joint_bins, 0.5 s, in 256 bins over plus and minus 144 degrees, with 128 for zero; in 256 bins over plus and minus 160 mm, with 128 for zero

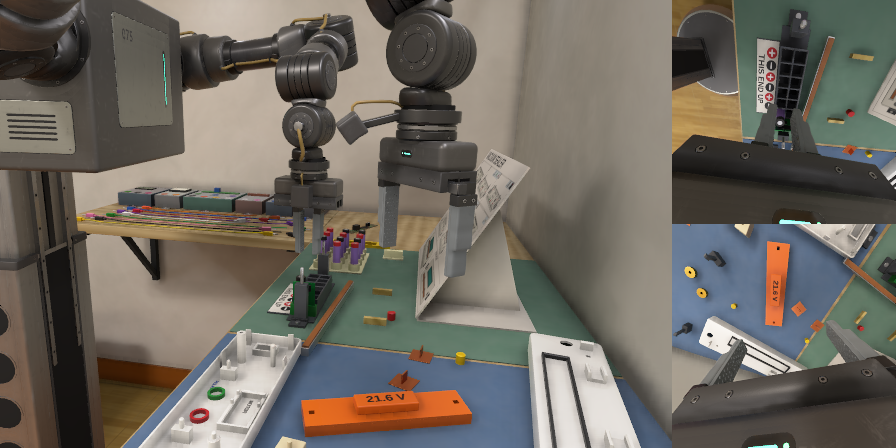R joints 116 33 -129 92 -66 20 116, 570 -322 193, 0 0 -100, -50 86 0, 110. L joints 99 -6 -109 101 -69 5 93, 419 -31 109, 0 0 -100, 97 -25 0, 21. Torso joints 764. Camera 494 -833 337, -3 97 -23, 100 4 3

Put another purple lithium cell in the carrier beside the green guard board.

128 128 128 128 128 128 128 255 130 142 124 136 130 126 106 69 129
